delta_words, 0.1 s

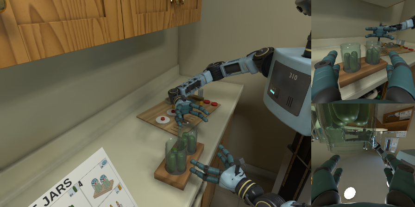R 144 431 692, 25 2 -97, 97 1 25, 103, tips 18 -60 131, 19 60 131, -19 60 131, -19 -60 131. L 168 486 508, -54 0 84, 84 0 54, 112, tips 19 66 131, 19 -66 131, -19 -66 131, -19 66 131. Base. Camera 622, -1 46 89, 100 3 0

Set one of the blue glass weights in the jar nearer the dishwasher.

R right 4 up 1 away 39 tipaway 3 ccw 3 tipleft 1 close 21t500512500i500488500m500489500r500511500 L right 0r500500500 B500500500
